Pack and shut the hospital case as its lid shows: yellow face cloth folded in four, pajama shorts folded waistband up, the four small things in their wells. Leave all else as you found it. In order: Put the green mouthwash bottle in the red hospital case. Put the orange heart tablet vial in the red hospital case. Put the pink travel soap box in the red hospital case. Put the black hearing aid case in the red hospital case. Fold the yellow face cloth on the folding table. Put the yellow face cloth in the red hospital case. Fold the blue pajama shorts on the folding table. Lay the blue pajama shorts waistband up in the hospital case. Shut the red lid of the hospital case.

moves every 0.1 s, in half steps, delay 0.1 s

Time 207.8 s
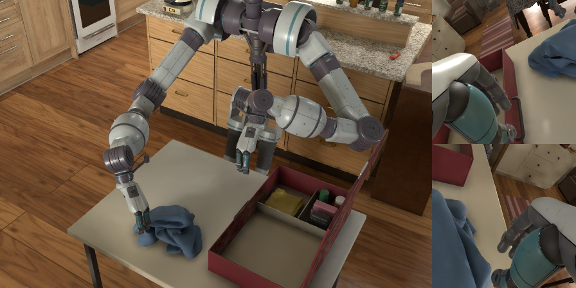C537 R433814546500600500547500412029t522534653i530583655m506584654e432760678 L527784595500600501528499596024t521465653i530420655m506419655e645767623

R501556492500482500500
R503556497
R502552501
R502544505
R501532504499500502500
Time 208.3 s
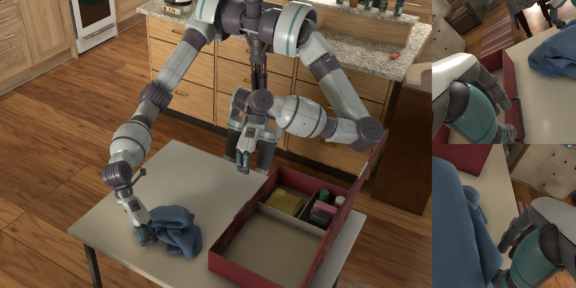C537 R434828545500600500555500417028t522534653i530582655m506583654e438760673 L527784595500600501528499596024t521465653i530420655m506419655e645767623

R503518503
hold
Rt499500500
hold
hold
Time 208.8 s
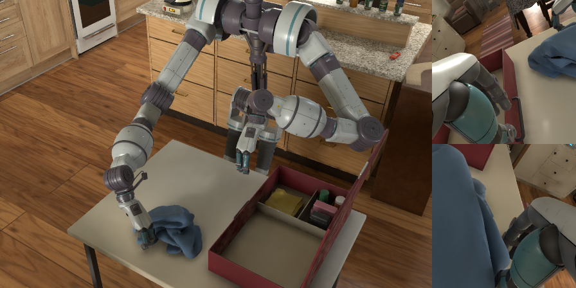C537 R434831545499600500555500417028t521534653i530582655m506583654e438760673 L527784595500600501528499596024t521465653i530420655m506419655e645767623

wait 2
R500504500
R500506500
R500508500
R499506497
R501508498t500500501
R500506500
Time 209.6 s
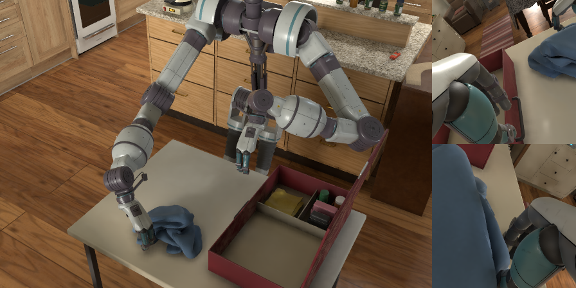C537 R434832545499600500555500417028t521534653i530582655m506583654e439760673 L527783595500600501528499596024t521465653i530420655m506419655e645767623

R500506500
Rt501500500
R500506500
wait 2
Rt500503500i500499500m500498500
Rt500506500i500495500m500495500
R500506500m500495500
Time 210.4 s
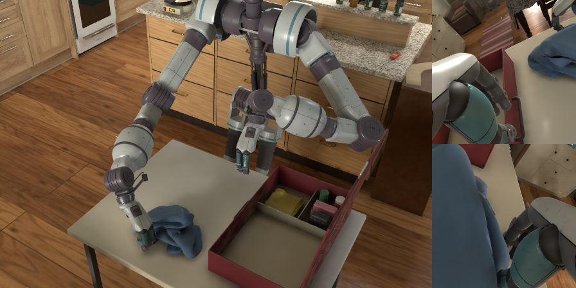C537 R434833545499600500555501417026t521535654i530582655m506582654e439760672 L527784596500600501528499596024t521465653i530420655m506419655e645767623

R500508500t500506500i500495500m500495500
Rt500506499i500495500m500495500
R500506500t501507499i500495500m500495500
Ri500494500m500495500
Rt501505500i500494500m500494500
